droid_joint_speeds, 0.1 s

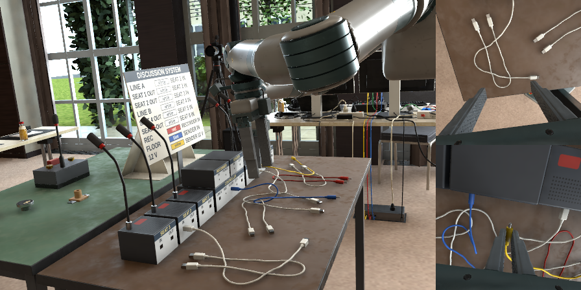R joints 52 27 -73 98 57 -92 65, 556 -107 102, 0 0 -100, 2 -100 0, 12. L joints 38 73 -50 133 78 -95 55, 378 387 237, -11 0 -99, 0 -100 0, 90. Torso joints 887. Base. Camera 46 1338 516, 41 -89 -21, -91 -40 -8

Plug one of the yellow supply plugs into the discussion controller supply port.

[0.00, -0.26, -0.16, -0.46, -0.10, 0.26, -0.01, 1.00, 0.01, 0.00, 0.00, 0.01, 0.01, -0.01, 0.01, 0.30, -0.004, 0.000, 0.000, 0.00]
